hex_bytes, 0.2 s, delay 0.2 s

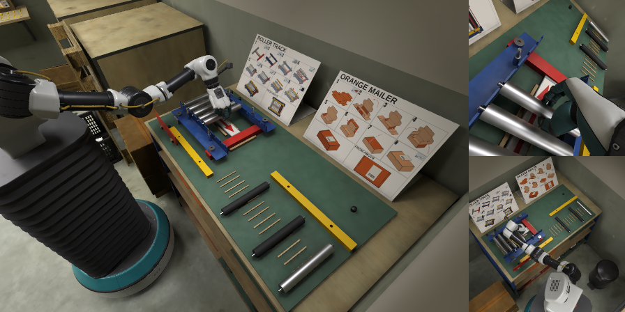R -95 671 895, -12 97 20, 56 23 -80, 21, tips 14 27 124, 23 63 125, 6 64 125, -11 43 56, -22 42 50. Base. Camera 757, -5 73 68, 100 6 0

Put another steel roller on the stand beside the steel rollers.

7FE80781A800800800EEC800800800800800800800800800800800800800800800800800800
